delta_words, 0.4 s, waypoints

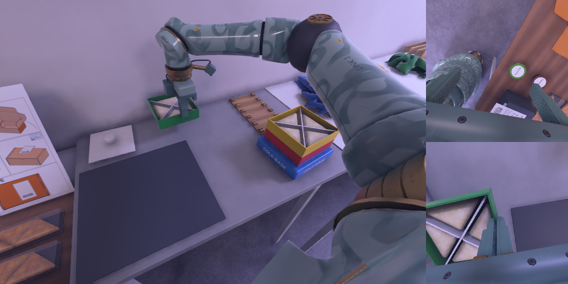R -91 359 480, -2 100 2, 46 3 -89, 2. L -435 298 -229, 1 100 0, -64 1 77, 110. Base. Head -40 46. Camera 453, 0 71 70, 100 0 0

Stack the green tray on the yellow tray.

R right 143 up 52 near 4 ccw 2 close 2 L right 0 B500500500 E501500
